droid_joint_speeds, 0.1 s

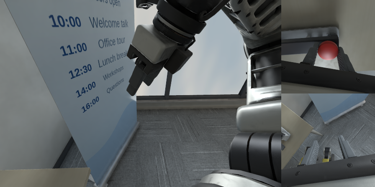R joints 137 65 -79 137 -63 97 64, 288 -197 1094, 47 11 -88, 23 -97 0, 49. L joints 113 64 -121 104 -83 78 162, 427 332 845, 0 0 -100, 81 58 0, 45. Torso joints 312. Base. Camera 110 -56 1208, 67 -53 -52, -62 -78 0

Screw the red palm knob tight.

[0.00, 0.00, 0.00, 0.00, 0.00, 0.00, 0.00, 0.56, -0.02, 0.00, 0.03, 0.00, -0.01, 0.01, -0.34, 0.63, 0.000, 0.000, 0.000, 0.00]
